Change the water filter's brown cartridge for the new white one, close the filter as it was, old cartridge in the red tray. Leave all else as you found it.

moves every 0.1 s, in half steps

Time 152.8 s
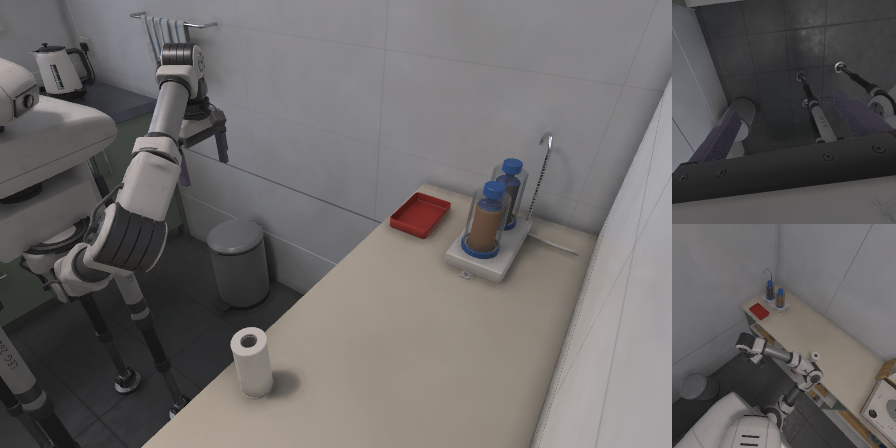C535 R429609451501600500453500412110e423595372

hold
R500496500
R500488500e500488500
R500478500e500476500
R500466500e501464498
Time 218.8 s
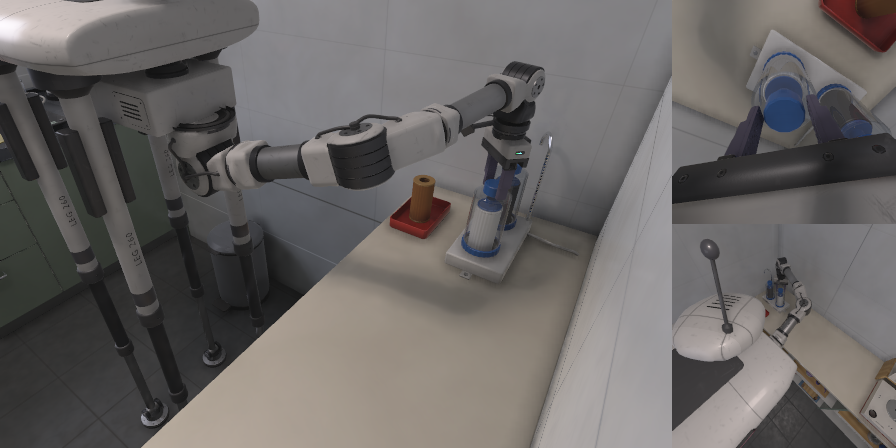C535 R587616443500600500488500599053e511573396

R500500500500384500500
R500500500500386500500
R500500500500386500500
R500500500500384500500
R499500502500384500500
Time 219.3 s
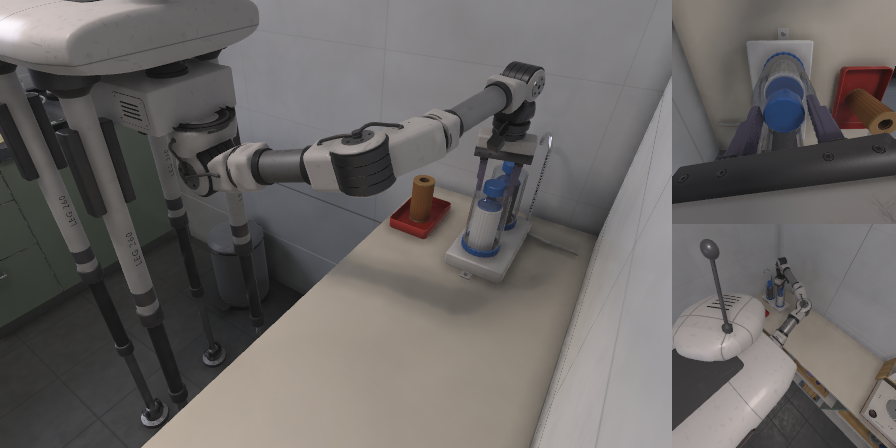C535 R587616443500600500405500530053e512576396

R499500502500384500500
R500500500500384500500
R500500500500384500500
R500500500500384500500
R500500500500384500500
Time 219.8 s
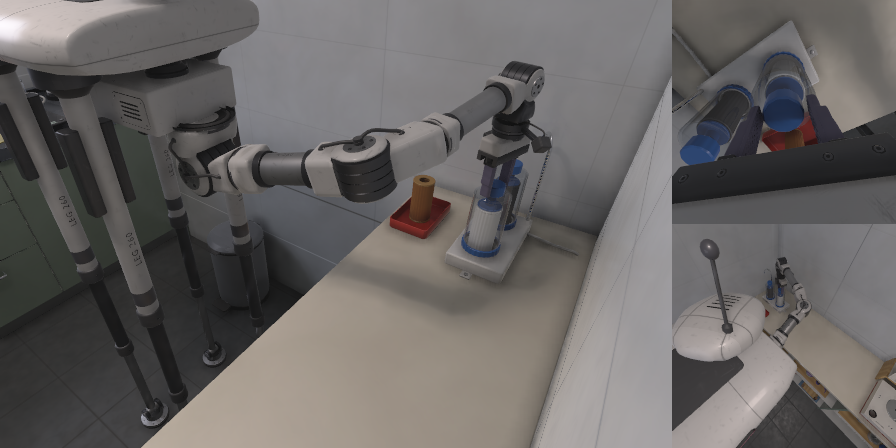C535 R587616443500600500426500432053e512579396

R500500500500386500500
R500500500500396500500e499492502
R500500500500410500500
R500500500500444500500
hold
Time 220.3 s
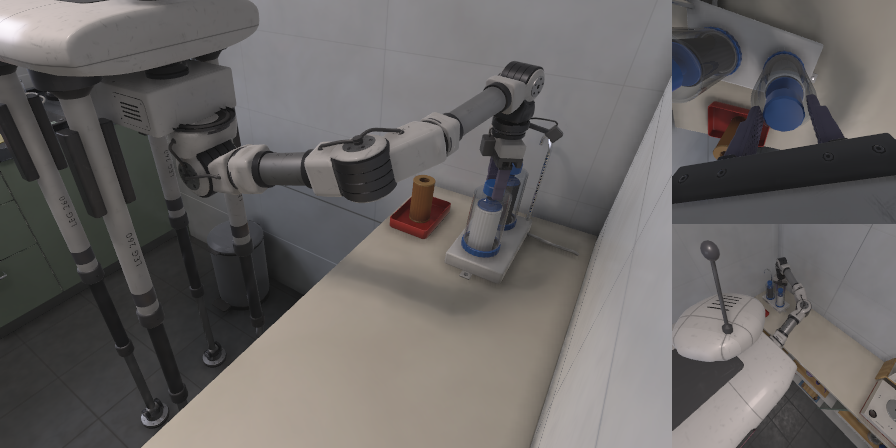C535 R587616443500600500491500400053e512578396

hold
R500500500500500500460
R500500500500500500460
R500500500500500500460
R500500500500502500460
R500500500500506500490
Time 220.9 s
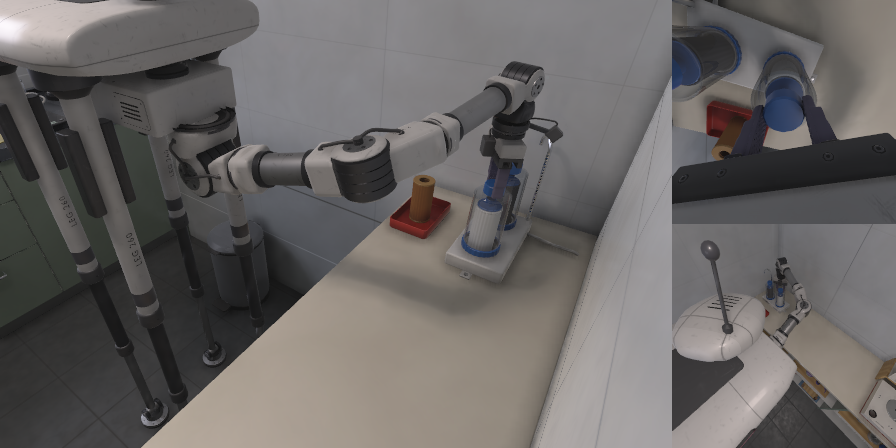C535 R587616443500600500491500400043e512579396

R500500500500526500490
R500500500500552500490
R500500500500584500500
R500500500500604500500
R500500500500614500500
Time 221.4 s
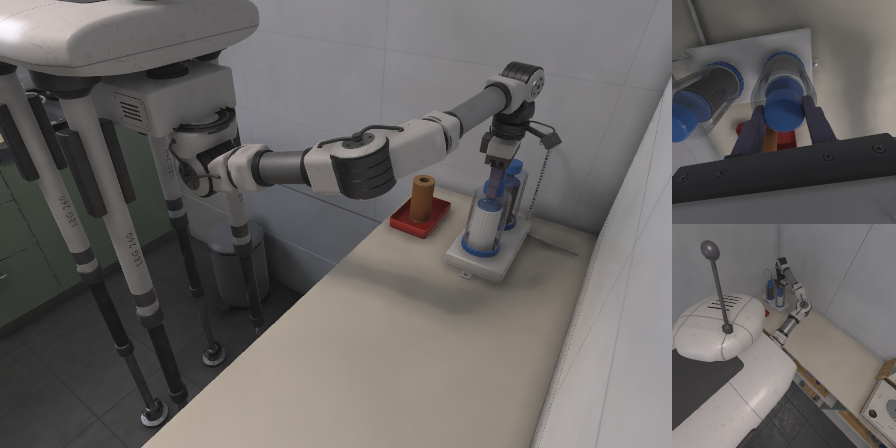C535 R587616443500600500440500420043e512577396

R500500500500616500500
R500500500500616500500
R500500500500616500500
R498500499500616500500
R498500499500616500500
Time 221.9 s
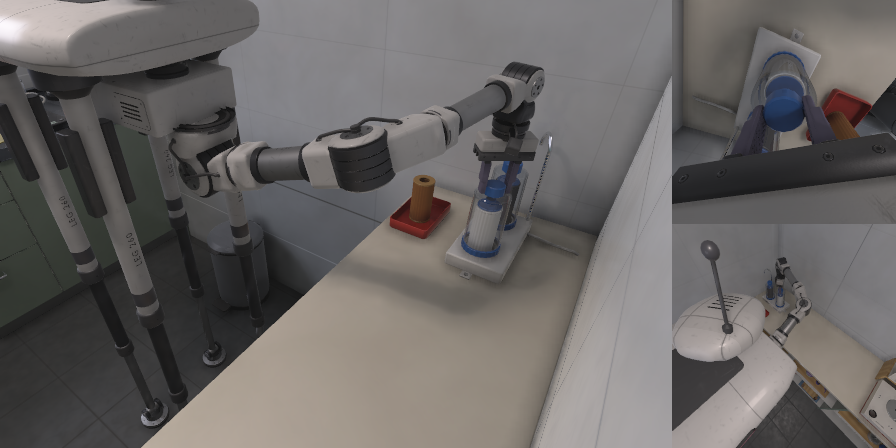C535 R587616443500600500401500512043e511574396

R498500499500616500500
R498502499500616500500
R498502499500614500500
R498502499500616500500e493478502
R498502499500616500500
